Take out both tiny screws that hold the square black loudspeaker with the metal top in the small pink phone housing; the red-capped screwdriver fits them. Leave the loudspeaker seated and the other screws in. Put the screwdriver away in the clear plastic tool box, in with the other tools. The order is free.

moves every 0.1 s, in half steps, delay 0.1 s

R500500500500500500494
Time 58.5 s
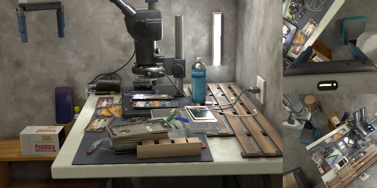C516 R426539542501600499428500431110e354434506

R507510493500506500500
R518528483500516500481
R532552469500528500500
R544570458500540500477
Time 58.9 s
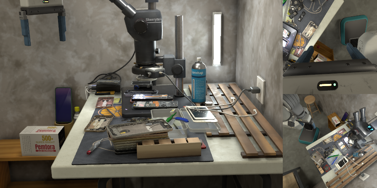C516 R429545539501600499421500439092e359435507

R553582450500546500500
R555586449500548500482
R555586449500548500500
R553584447500550500483
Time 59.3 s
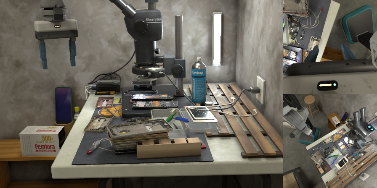C516 R440562529500600500405500469065e375442508

R553584447499550498500
R555586449499548498483
R555586449499548498500
R555584449500548500490
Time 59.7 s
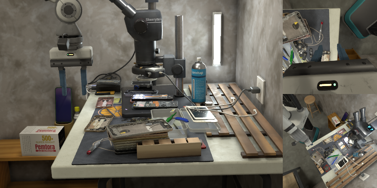C516 R452580518500600500400500504039e392452506

R549574455500542500500
R537558465499532498500
R521534478499520498500
R509512492
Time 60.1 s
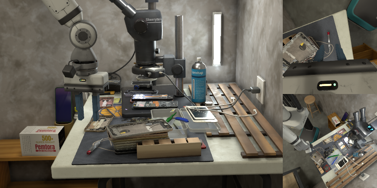C516 R459592511499600500404499526034e402460503

hold
hold
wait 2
R496524493500500500497
R492550488500498500496
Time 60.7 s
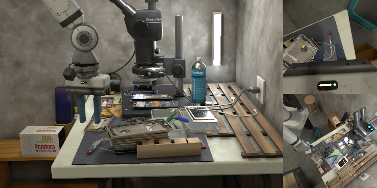C516 R460593511500600500404500528034e403461503

R494564487
R496562491500498500497
R497560495
R499558498499500498497
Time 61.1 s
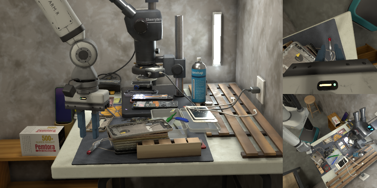C516 R459606508499600500404499527027e411470502

R500542500
R498524501
R498510501
R500506500
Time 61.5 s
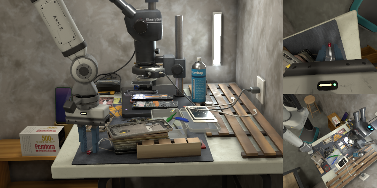C516 R459614508500600499404500527024e414474503

hold
hold
R500498500500500500497
hold
hold
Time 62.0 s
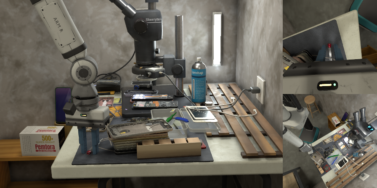C516 R459614508500600499404500527024e414475503

hold
R500500500500500500497
hold
R500500500500500500497
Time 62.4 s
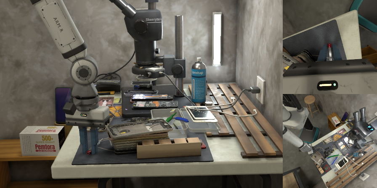C516 R459614508500600499404500527018e414475503

hold
R500500500500500500497
hold
hold
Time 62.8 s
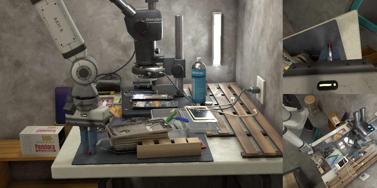C516 R459614508500600500404500527012e414475503

R500500500500500500497
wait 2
R500488500
R498476501
R498462501497500499500
R498454501491498504500
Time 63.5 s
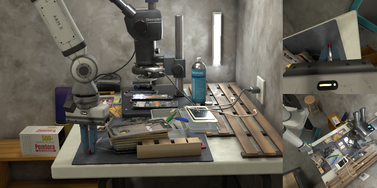C516 R459611508500600499404500527012e412472503

R498448501474494508500
R497448499457490512500
R497446499446488513500
R500448500444488514500
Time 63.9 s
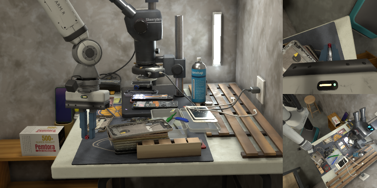C516 R458602508496598483403500523012e408468508

R502452503444488514500
R502460511443490512500
R503470519442494510500
R504482527442496510500
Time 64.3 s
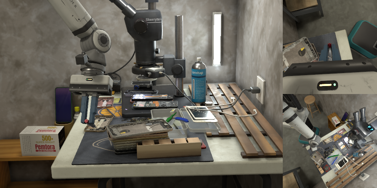C516 R459591510491580441401500515012e409475524

R504490531442498510500
R505496535442500510500
R506498537443500509500
R506498537445500511500
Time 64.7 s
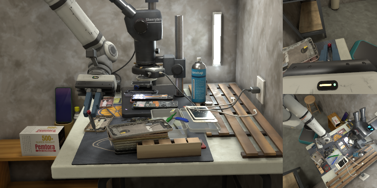C516 R460588517488550414401500514012e413493538

R504496534455500509500
R502500525466500506500
R501506512481500503500
R499516503
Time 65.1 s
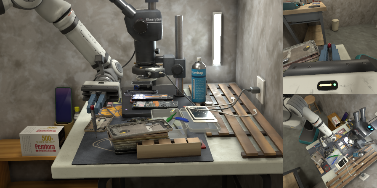C516 R461588523486522403401500515012e415509545

R501516502
R499512503
R502512511
R503512519
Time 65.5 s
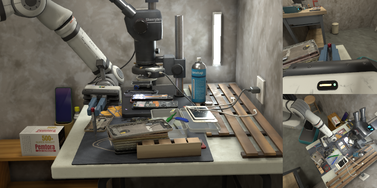C516 R461590523486520403401500515012e415512546

R505512528
R504512531
R505516533507500500500
R505518533512500499500
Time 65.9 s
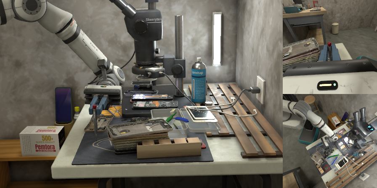C516 R462590529486520403401500515012e414516548

R505520533513500498508
R505520533516500499500
R506520530522500497500
R505518528527500496500
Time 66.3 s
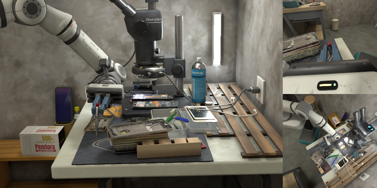C516 R462593535486527405401500515013e413517550

R503514522532500493500
R501512516536500493500
R501506509539500493500
R502504506540500495500
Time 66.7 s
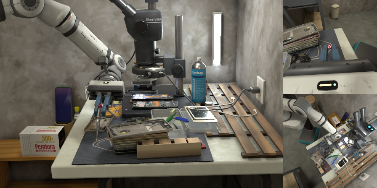C516 R463596540488547412401500514012e412510550

R501502504537500494508
R501502504533500495500
R499500503519500497500
R501500502509502499500
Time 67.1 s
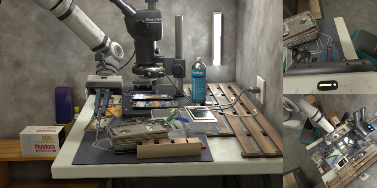C516 R463597541490569429401500514011e411495544

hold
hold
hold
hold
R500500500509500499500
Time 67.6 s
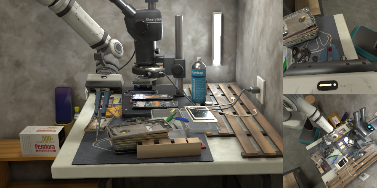C516 R463597541490571430401500515011e411495544

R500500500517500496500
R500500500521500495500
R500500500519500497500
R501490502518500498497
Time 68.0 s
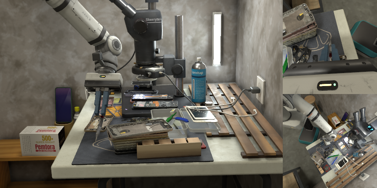C516 R463597541491579439401500514009e410489540

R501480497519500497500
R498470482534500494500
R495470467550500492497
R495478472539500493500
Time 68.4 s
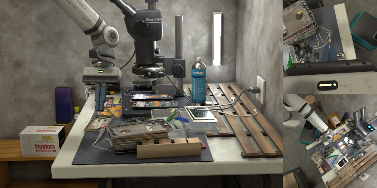C516 R463592538494591460401500514000e406475531

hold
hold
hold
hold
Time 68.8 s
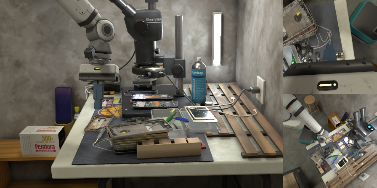C516 R463591537496594466401500514000e405472528

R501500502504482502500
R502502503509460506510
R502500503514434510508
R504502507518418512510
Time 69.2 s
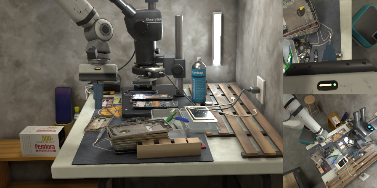C516 R463591537499595469400497495000e404471527

R504502509519410511500
R504500509521408513514
R503500508519406514500
R503502508519406514505
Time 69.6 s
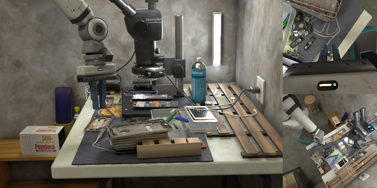C516 R464592539505599486430493429014e403466523

R501502509521406513500
R498502508519406511503
R500502507513404508500
R501502504505404504503
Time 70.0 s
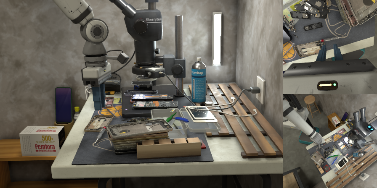C516 R464592541501600499482499402022e403466520

R501502504501404502500
R499502503500404500504
R502502503500402500500
R502502503500402500503
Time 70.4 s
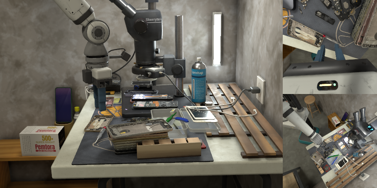C516 R464593542500600500557500418029e404467519

R502502503500404500500
R499502503502408499500
R501502502502424499500
R500502500500444500500
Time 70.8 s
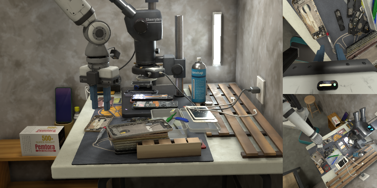C516 R464593542500600500595500468032e405467520

R500502500499468498500
hold
hold
hold
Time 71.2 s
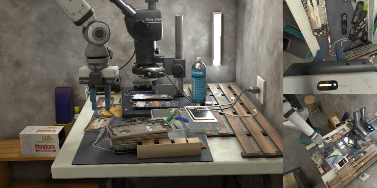C516 R464594542500600500598500482032e405467520

R500532507509502499497
R501564512518502498496
R500584510515500497500
R501578504508500497497
R499554503
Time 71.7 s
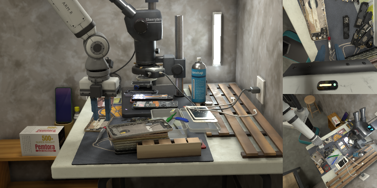C516 R464607544502600509598500481025e411476520

R500528500500500500497
R500510500
R500506500
R500504500
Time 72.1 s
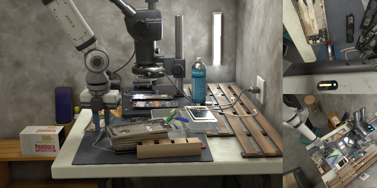C516 R464612544502600509598500481022e413479521

hold
R498500501500500500497
R500498500500500500496
hold
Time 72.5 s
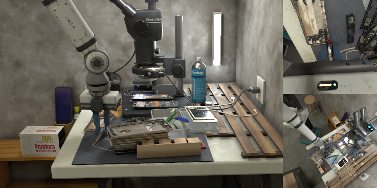C516 R464613544502600509598500481018e413479521

R500500500500500500497
R500500500
R500500500500500500497
hold
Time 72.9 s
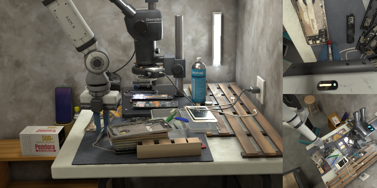C516 R464613544501600509598500481013e413479521

R500500500500500500497
hold
hold
R500500500500500500496
R500500500500500500508
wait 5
R499480498
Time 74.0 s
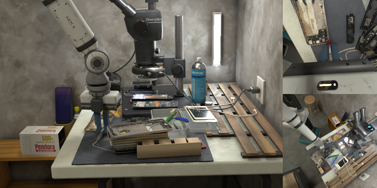C516 R464613544501600509598500481012e413479521

R499460498500506500500
R499458496500534500500
R500470493498566501500
R500480490498586504500
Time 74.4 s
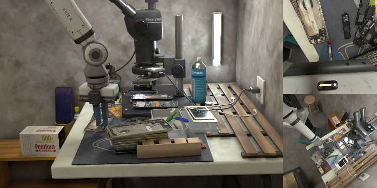C516 R464606544503600508594500466012e410474520

R499484491498592504500
R498486489498594504500
R499484488498594501500
R499484488498594501500
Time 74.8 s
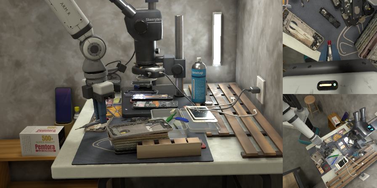C516 R464602541506600504546501411012e407471519

R498484489497594502500
R498486489497594502500
R499486488496594501500
R498486487495594496500
